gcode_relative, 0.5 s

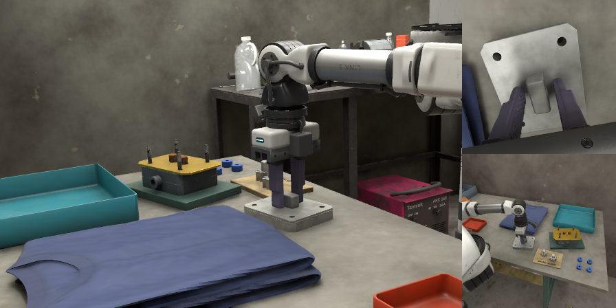R 556 107 35, 1 0 -100, -82 -57 -1, 34. Base. Camera 696 1056 328, -5 -97 -22, -100 6 -6

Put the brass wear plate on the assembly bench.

G91 G1 X25.4 Y-25.4 Z76.4 A-0.2 B0.3 C1.3 S70.7
